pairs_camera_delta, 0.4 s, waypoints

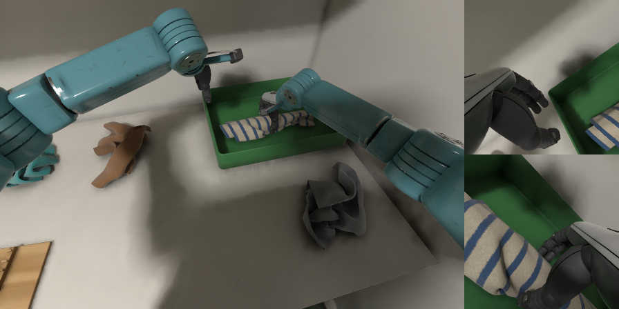R 115 -107 718, 0 61 79, -25 -77 59, 64, tips 15 7 124, 21 86 125, 4 87 125. L -66 -163 570, 14 52 84, 25 80 -54, 36, tips 15 -21 124, 21 -73 125, 4 -73 125. Base. Head 0 52. Camera 519, 0 -62 -78

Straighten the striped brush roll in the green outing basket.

R: position x=+1 y=+1 z=+1 rotation rx=-0.7 ry=+0.1 rz=-0.1 grip=+1 thumb thumb_x=+0 thumb_y=+0 thumb_z=+0 index index_x=+0 index_y=+0 index_z=+0 middle middle_x=+0 middle_y=+0 middle_z=+0 | L: position x=+0 y=+0 z=-1 grip=+1 thumb thumb_x=+0 thumb_y=+1 thumb_z=+0 index index_x=+0 index_y=+0 index_z=+0 middle middle_x=+0 middle_y=+0 middle_z=+0 | base forward=+0 left=+0 turn_left=+0.0 | head pan=+0.0 tilt=+0.5
